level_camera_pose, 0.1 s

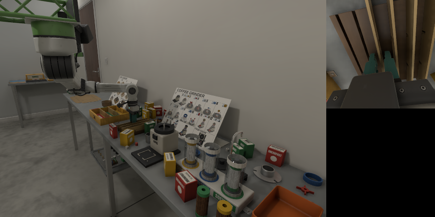R -198 440 1087, 0 100 0, 60 0 -80, 19. Base. Camera 483, 0 30 95, 100 -1 0
R451610522500600500560500420019 B500500500

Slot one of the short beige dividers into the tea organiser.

R451610522500600500561500421000
